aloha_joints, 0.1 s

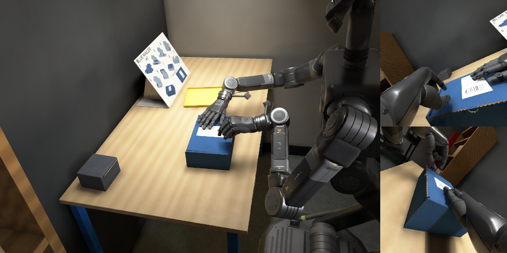R joints 40 44 -42 88 109 -56 -67, 489 -139 823, 11 43 -90, 20 87 44, 29, tips 55 104 74, 27 143 97, 4 153 102, -18 144 98, -40 123 86. L joints 28 8 -67 124 -51 -102 67, 418 15 915, 64 5 -76, -72 -28 -63, 4, tips 15 -33 124, 16 -61 126, 6 -44 74, -10 -41 66, -21 -39 59. Torso joints 264. Base. Camera 186 975 1649, 29 -77 -57, -95 -30 -9
[0.486, 0.135, -1.171, 2.165, -0.888, -1.772, 1.168, 0.04, 0.015, -0.033, 0.124, 0.016, -0.061, 0.126, 0.006, -0.044, 0.074, -0.010, -0.041, 0.066, -0.021, -0.039, 0.059, 0.696, 0.769, -0.737, 1.536, 1.904, -0.970, -1.165, 0.31, 0.055, 0.104, 0.074, 0.027, 0.143, 0.097, 0.004, 0.153, 0.102, -0.018, 0.144, 0.098, -0.040, 0.123, 0.086, 0.264, 0.000, 0.000, 0.000]

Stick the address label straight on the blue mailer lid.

[0.466, 0.152, -1.171, 2.135, -0.885, -1.738, 1.206, 0.05, 0.016, -0.032, 0.125, 0.016, -0.061, 0.126, 0.006, -0.044, 0.074, -0.010, -0.041, 0.065, -0.021, -0.039, 0.059, 0.707, 0.770, -0.759, 1.533, 1.875, -0.976, -1.137, 0.15, 0.054, 0.105, 0.074, 0.026, 0.141, 0.100, 0.004, 0.146, 0.110, -0.017, 0.139, 0.103, -0.040, 0.122, 0.086, 0.263, 0.000, 0.000, 0.000]
